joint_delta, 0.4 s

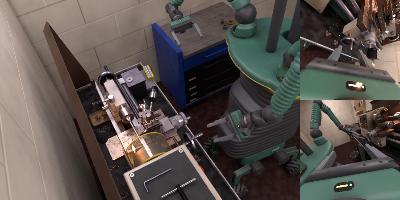R joints 65 39 27 113 41 90 38, 364 -216 1141, 4 98 -19, 99 -6 -8, 110. L joints 59 33 24 134 96 38 69, 482 267 1010, 69 -43 -58, 6 -76 64, 60. Torso joints 703. Base. Camera 853 905 2068, -13 -66 -74, -93 34 -14

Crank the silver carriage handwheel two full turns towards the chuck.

R501499500501500501500500 L506501504498491499506500 B500500500
